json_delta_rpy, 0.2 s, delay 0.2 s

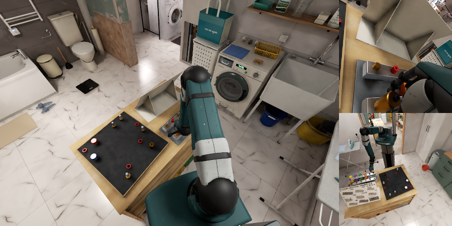R 517 -75 100, 0 0 -100, 98 -19 0, 12, tips 6 28 125, 25 65 126, 6 44 70. Base. Head -18 52. Camera 12 149 1001, 59 -19 -79, -31 -95 0

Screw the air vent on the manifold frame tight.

{"arm": {"grip": 0.00, "thumb": {"thumb_x": -0.4, "thumb_y": -8.7, "thumb_z": 1.5}, "index": {"index_x": -1.7, "index_y": 9.6, "index_z": 2.0}}}
